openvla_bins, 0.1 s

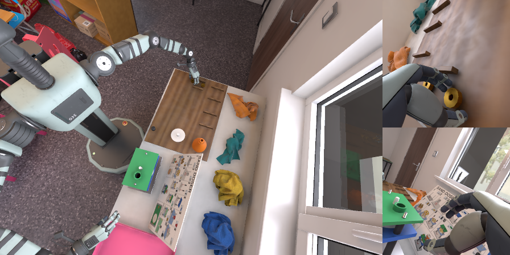R -332 367 711, 20 -29 93, 86 -40 -31, 50, tips 13 8 105, 20 71 105, 5 71 105, -8 34 55. L 11 -346 1273, -10 35 93, -61 -76 22, 44, tips 13 -11 104, 20 -67 105, 5 -68 105, -8 -34 55. Base. Camera 1829, 10 -35 -93

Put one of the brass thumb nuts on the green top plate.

128 128 128 128 128 128 157 128 128 128 128 128 128 128 128 128 128 128 128 128 128 128 128 128 128 109 128 127 128 128 129 128 128 129 128 128 128 128 128 128 128
